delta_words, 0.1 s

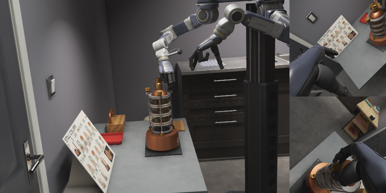R 104 423 1862, 0 100 0, 18 0 -98, 19, tips 14 30 124, 24 63 125, 6 65 125, -10 43 56, -22 42 51. L 239 262 1466, 0 100 0, 96 0 -28, 96, tips 15 12 123, 24 -106 124, 6 -106 125, -10 -41 66, -21 -39 60. Base. Camera 753, -2 24 97, 100 8 0

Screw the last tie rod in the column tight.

R right 1 down 2 cw 20 close 15t506532486i497484494m500484493r500500500l500500500 L left 1t500500499i500500500m500500500r500500499l500500500 B500500500
